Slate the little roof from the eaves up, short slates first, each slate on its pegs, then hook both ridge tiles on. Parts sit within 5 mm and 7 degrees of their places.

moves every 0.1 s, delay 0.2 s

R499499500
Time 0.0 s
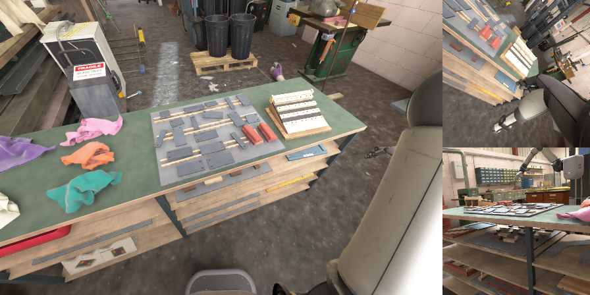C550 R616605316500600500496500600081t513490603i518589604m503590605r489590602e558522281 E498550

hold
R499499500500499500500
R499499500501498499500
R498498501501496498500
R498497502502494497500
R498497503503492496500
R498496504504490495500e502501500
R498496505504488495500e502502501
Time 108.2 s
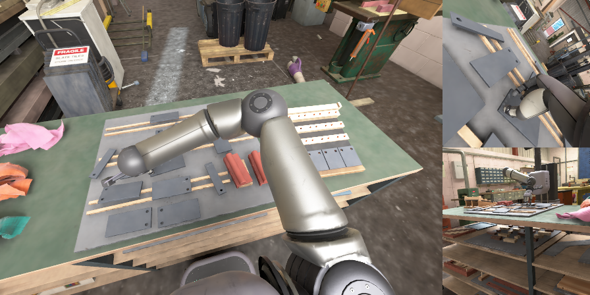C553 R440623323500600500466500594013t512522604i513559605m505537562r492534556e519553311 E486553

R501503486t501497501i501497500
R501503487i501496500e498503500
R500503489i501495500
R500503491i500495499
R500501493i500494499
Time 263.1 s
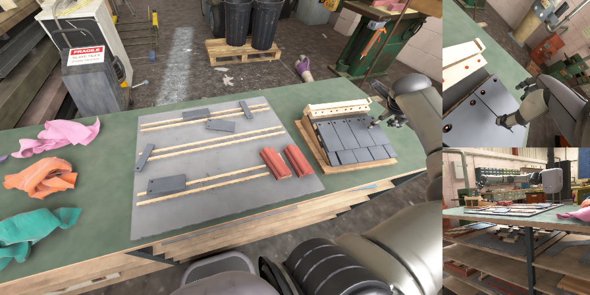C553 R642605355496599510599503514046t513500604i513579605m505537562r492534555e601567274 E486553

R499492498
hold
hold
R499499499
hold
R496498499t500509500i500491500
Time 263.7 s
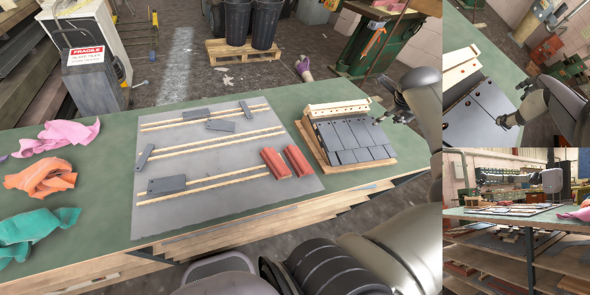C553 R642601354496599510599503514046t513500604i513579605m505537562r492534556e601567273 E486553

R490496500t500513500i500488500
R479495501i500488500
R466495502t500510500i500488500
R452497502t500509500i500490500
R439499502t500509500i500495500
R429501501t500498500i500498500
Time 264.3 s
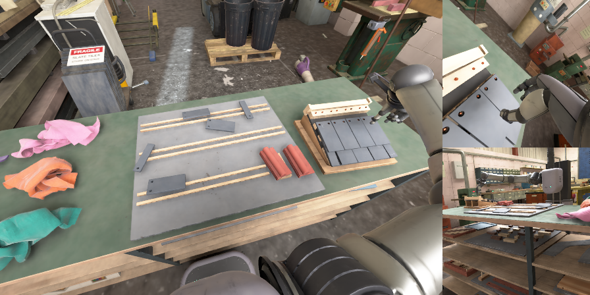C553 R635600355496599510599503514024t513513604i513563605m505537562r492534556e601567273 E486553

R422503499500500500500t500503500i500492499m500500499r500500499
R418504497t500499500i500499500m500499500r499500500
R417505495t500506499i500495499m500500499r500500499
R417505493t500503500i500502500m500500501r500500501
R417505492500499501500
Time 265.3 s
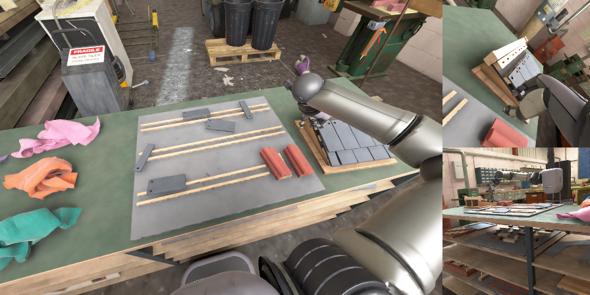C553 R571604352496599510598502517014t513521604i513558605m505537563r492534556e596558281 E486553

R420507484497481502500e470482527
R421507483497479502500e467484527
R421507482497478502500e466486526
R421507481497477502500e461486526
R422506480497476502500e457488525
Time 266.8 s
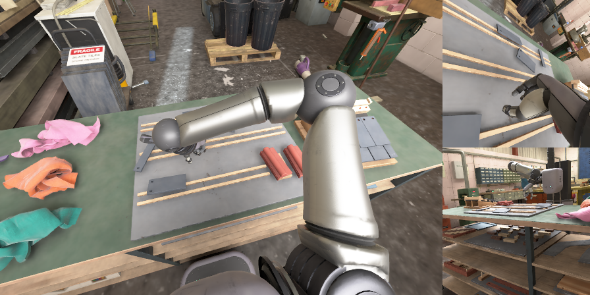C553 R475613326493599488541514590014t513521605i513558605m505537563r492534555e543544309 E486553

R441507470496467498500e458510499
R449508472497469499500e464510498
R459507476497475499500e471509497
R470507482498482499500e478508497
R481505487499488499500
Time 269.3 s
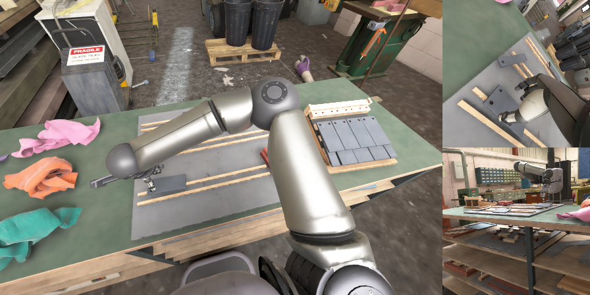C553 R451616309505598482484519597041t513503605i513576605m505537563r492534555e524546309 E486553

R505503499
hold
hold
hold
R500508500
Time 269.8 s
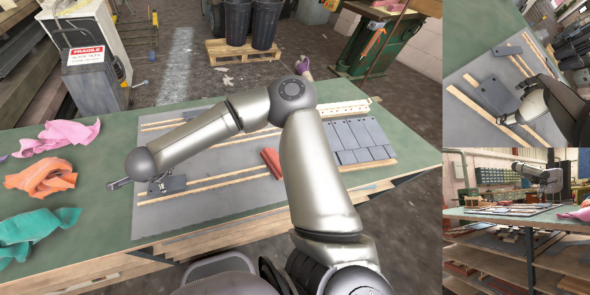C553 R457618309504598483483517597044t513501605i513578605m505537563r492534555e529546310 E486553

R500516500499500500500
R501519500
R500515500
R500510500
R500507499
hold
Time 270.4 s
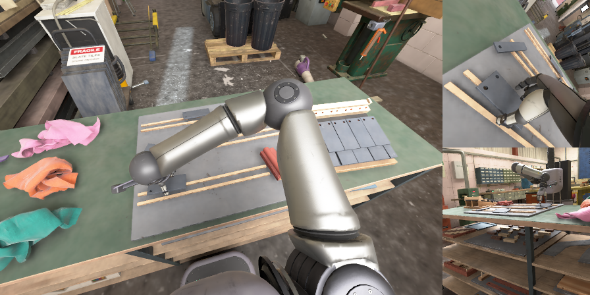C553 R457623309504598482483518597044t513501605i513578605m505537563r492534555e529548311 E486553

hold
hold
Rt500504500i500495500
Rt500505500i500494500
Ri500494500
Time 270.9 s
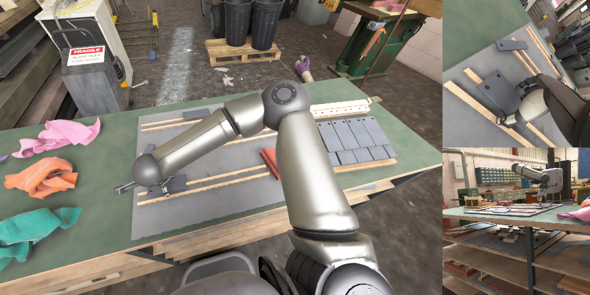C553 R457625310504598483483518597044t513501605i513578605m505537563r492534555e528549311 E486553

Rt500504500i500493500
Rt500503500i500498500
Rt500503500
Rt500501500i500495501m500500499
Rt500505500i501490500m500500498r500500499
Rt500508500i501486500m500500497r500500497
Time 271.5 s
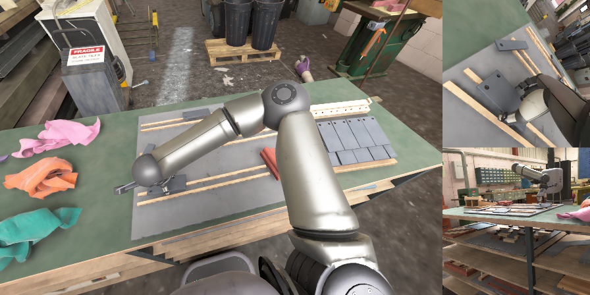C553 R457625310504598483483518597037t513506605i512574605m505537562r492534555e528549311 E486553

hold
Rt501510500m500500497
Rr500500498
Rm500500497r500500498
Rr500500498
hold
Rm500500497r500500498
hold
R499500499
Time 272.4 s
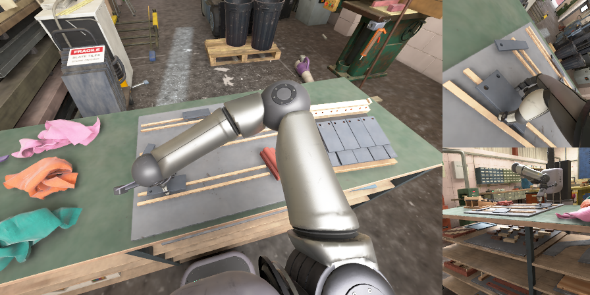C553 R457625310504598483483518597036t513506605i513572605m505537557r492534550e528549311 E486553

R499499499m500501498r500501498
R500496499
R500492499
R500488499
R500487499t500510499i501489499r500501499e503497499
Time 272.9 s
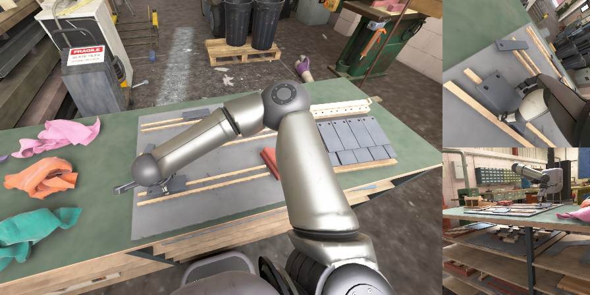C553 R457624309504598482483518597036t513506605i513571605m505538553r492535547e528549311 E486553

R499489499t500510499i501489499
R499492500
hold
hold
R500498499
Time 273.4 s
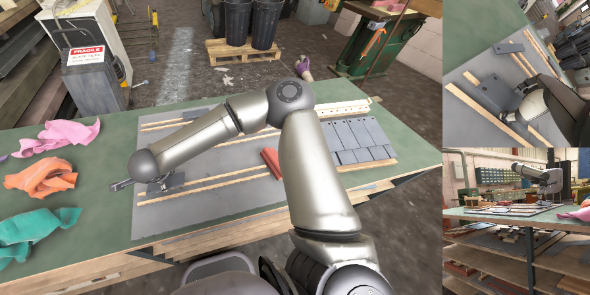C553 R457620309504598482483518597032t513509605i513569605m505538553r492536546e529547311 E486553

hold
hold
R500497499500498500500
R500494499501495500500
R500493498502490501500
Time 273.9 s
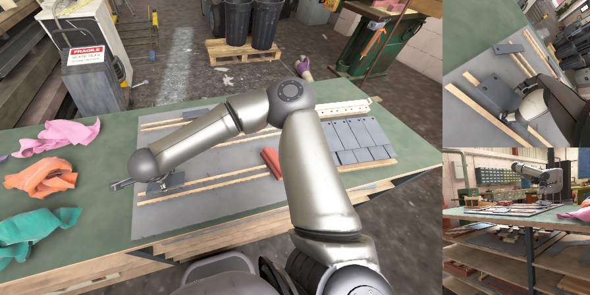C553 R457620309504598482483518597032t513509605i513569605m505538553r492536546e529547311 E486553

R500493498503486502500
R501494497503482503500
R502494497503480504500e520501501
R502494497503478504500e522503502
R502494497503477505500
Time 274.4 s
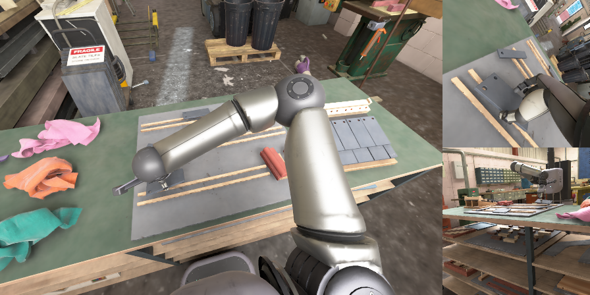C553 R457618309505599486466515593032t513509605i513569605m505538553r492536546e533546310 E486553

R502495496503476505500
R502496496502476505500
R503497496502476505500
R503497496502477505500
R503497495501477506500
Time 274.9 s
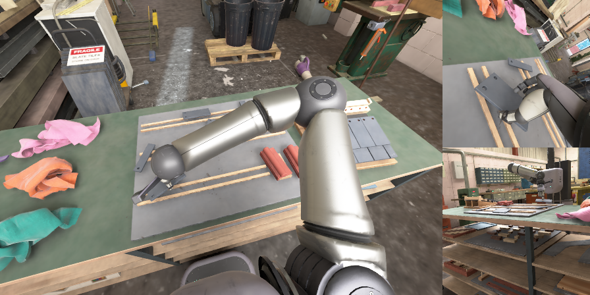C553 R458616308501600491434507575032t513509605i513569605m505538553r492536546e544547311 E486553

R503498495501477506500
R503498495500476506500e525512499
R503499496500476506500e522511498
R503498497500476506500e521511498
R503499497500477506500
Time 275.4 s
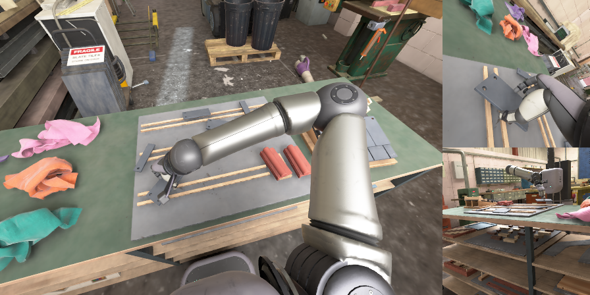C553 R460615306496600492414501551032t513509605i513569605m505538553r492536546e552549310 E486553

R503499496500477506500
R503501496499477506500
R502501497499476505500
R502502498498476505500
R501503498498476505500
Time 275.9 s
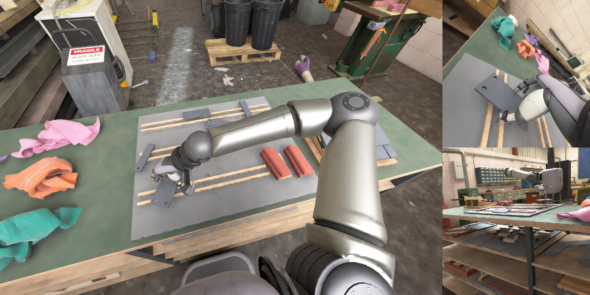C553 R461615305491599489402493520032t513509605i513569605m505538553r492536546e559554309 E486553

R501503498497476505500
R501505498497478505500
R501506498497481504500
R501508498498486503500
R500508498499490502500e498520502
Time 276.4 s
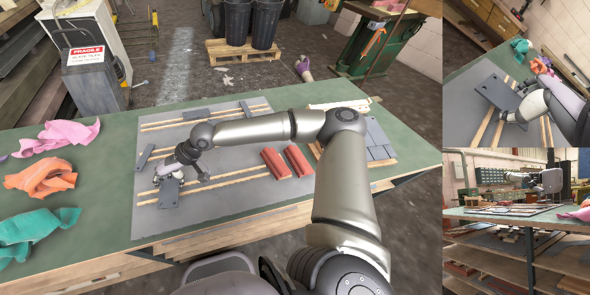C553 R462617304489598482402486487032t513508605i513569605m505538553r492536546e561563311 E486553

R500507499e499514501
Re498508501
R499501499
hold
hold
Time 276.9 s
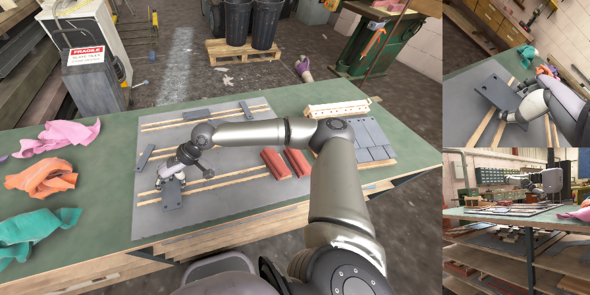C553 R462621304489597479404484477032t513508605i513568605m505538553r492536546e561571311 E486553

hold
hold
R500503499
R500507499
R500509500
R499507500
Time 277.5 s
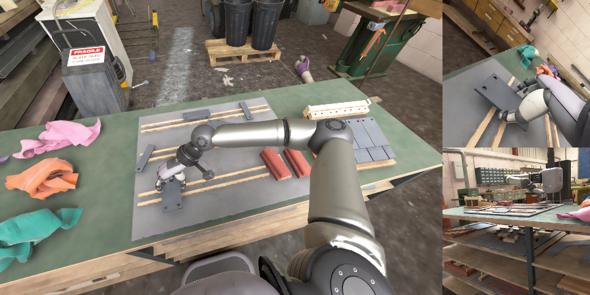C553 R462622304489597479404484477032t513508605i513568605m505538553r492536546e561572311 E486553

R499504500
R499502499
hold
hold
hold
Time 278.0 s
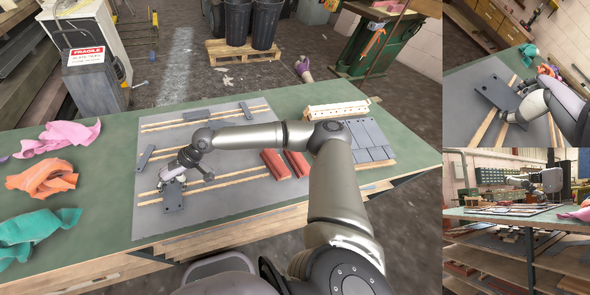C553 R462624304489597479404484477032t513508605i513568605m505538553r492536546e561573311 E486553

hold
R499500499t499507499i500492499
Rt500502500i500497500
Rt500499500i500501500
Rt500498500i500503500
Rt500497500i500504500
Rt500492500i500509500m500499502r500499502
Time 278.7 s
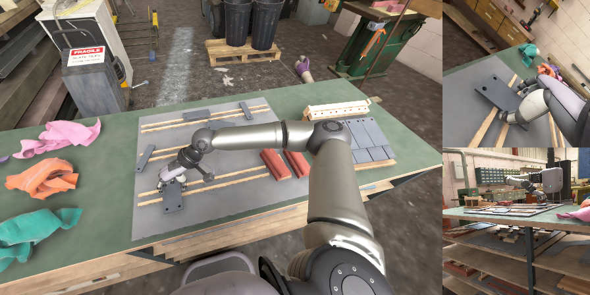C553 R462625304489597479404484477033t513508604i513568605m505538553r492536546e561573311 E486553

Ri500508500m500500505r500498505
Rt500495500m500500505r500497505
Rm500500505r500498505
Rm500500504r500500505
Rm500499504
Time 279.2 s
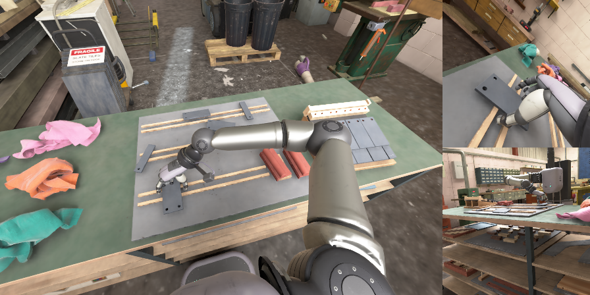C553 R462625304489597479404484477045t513500605i513578605m505537558r492533551e561573312 E486553

hold
hold
R500497499
R500494499
R500489499
R499486499
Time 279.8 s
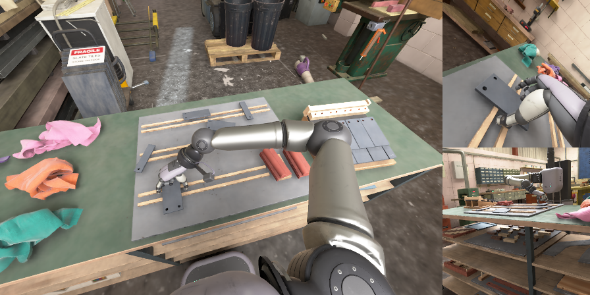C553 R462624304489597479404484477045t513500604i513578605m505536562r492534555e561573312 E486553

R499483499
R499483500
R499488499
hold
hold
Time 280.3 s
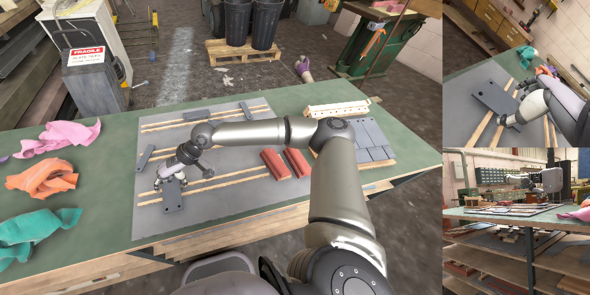C553 R462619304489597479404484477045t513500604i513578605m505536562r492534555e561570311 E486553

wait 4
R499500500
hold
hold
hold
R499498499502500499500
R498496498504500498500
R498495496508500496500
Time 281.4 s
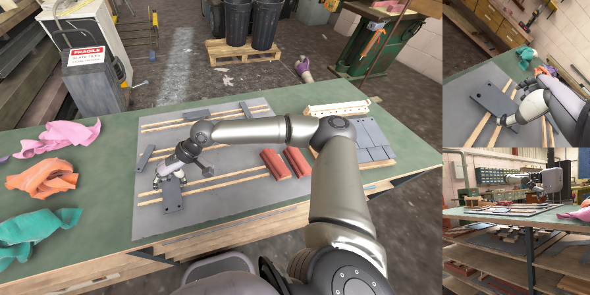C553 R462618304489597479404484477045t513500604i513578605m505536562r492534555e561570311 E486553

R498496495510501495500
R497498494512501494500e491480501
R497501495512501493500e489481501
R497505496510501494500e489485501
R498508497508501496500e492491501
